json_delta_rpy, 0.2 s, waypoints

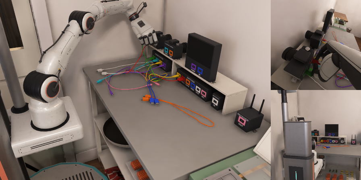R 758 314 997, 39 11 -91, 7 -99 -8, 5, tips 23 48 154, 26 85 157, 9 64 89, -14 62 79, -31 60 72. Base. Camera 55 -946 1504, 36 78 -51, 91 -42 -1

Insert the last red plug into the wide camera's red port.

{"arm": {"position": {"x": 4.2, "y": -0.7, "z": -0.9}, "rotation": {"roll": 0.3, "pitch": 0.1, "yaw": 0.2}, "grip": 0.00, "thumb": {"thumb_x": 5.7, "thumb_y": 28.6, "thumb_z": -15.7}, "index": {"index_x": 6.3, "index_y": -29.1, "index_z": -18.9}, "middle": {"middle_x": 0.0, "middle_y": 0.0, "middle_z": 0.1}, "ring": {"ring_x": -0.2, "ring_y": 0.1, "ring_z": -0.1}, "little": {"little_x": 0.7, "little_y": 0.0, "little_z": 0.1}}, "base": {"forward": -0.1, "left": 0.0, "turn_left": 0.0}}
